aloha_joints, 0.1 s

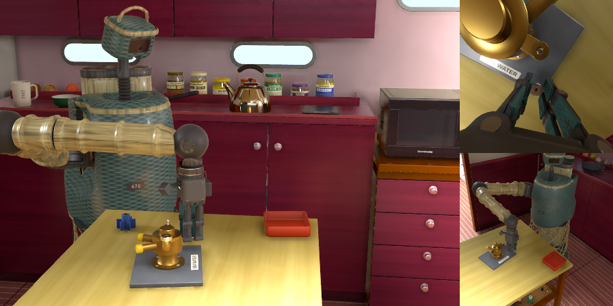R joints 110 22 80 89 109 88 -23, 771 37 57, 0 0 -100, -100 3 0, 21. Torso joints 399. Base. Camera 2112 -328 610, -92 32 -24, 33 94 0
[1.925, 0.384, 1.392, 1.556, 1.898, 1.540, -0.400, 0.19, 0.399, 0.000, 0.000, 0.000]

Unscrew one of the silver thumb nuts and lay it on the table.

[1.929, 0.387, 1.359, 1.571, 1.898, 1.499, -0.164, 0.12, 0.400, 0.000, 0.000, 0.000]
